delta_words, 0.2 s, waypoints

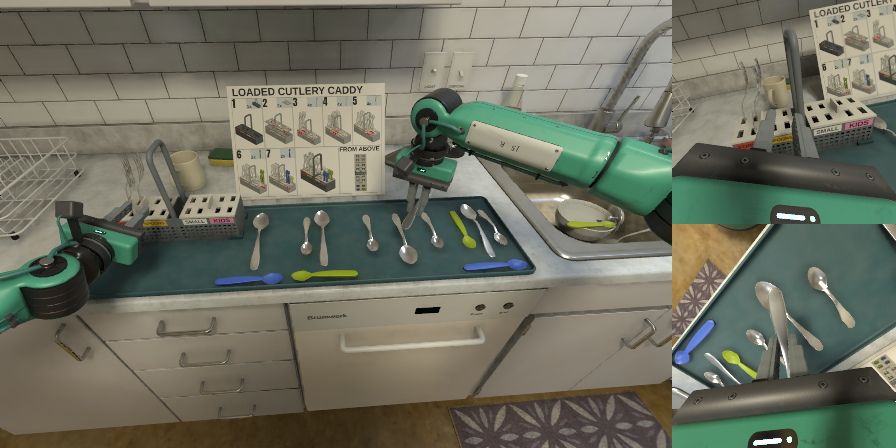R 174 423 534, -1 100 -1, -87 0 49, 12. L -398 389 482, 2 13 99, 94 33 -6, 22. Base. Head -3 41. Camera 1449, 0 66 75, 100 0 0

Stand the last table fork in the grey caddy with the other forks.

R left 57 up 28 near 6 tipnear 1 cw 18 tipleft 1 close 6 L right 47 up 9 near 9 tipaway 4 cw 5 tipleft 12 B500500500
